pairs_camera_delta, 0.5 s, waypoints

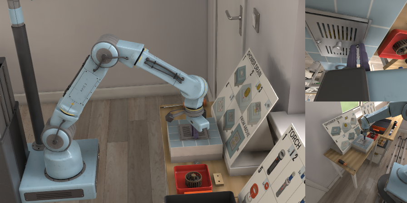R 154 118 1791, 5 87 49, 41 43 -81, 7. Base. Camera 1078, -5 -87 -49

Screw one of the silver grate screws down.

position x=+5 y=+1 z=+0 rotation rx=+3.3 ry=+55.7 rz=+31.3 grip=-7 | base forward=+0 left=-1 turn_left=+0.0
